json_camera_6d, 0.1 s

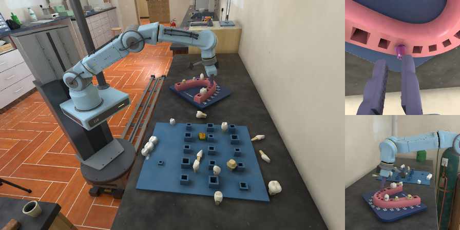R 198 -184 893, 22 77 60, 0 -62 79, 18. Camera 491, -6 -79 -61
{"arm": {"position": [0.198, -0.184, 0.893], "rotation": [-0.975, 0.176, 0.135, -0.003, -0.618, 0.786], "gripper": 0.018}}

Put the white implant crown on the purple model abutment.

{"arm": {"position": [0.175, -0.174, 0.863], "rotation": [-0.984, 0.076, 0.162, 0.076, -0.646, 0.759], "gripper": 0.032}}
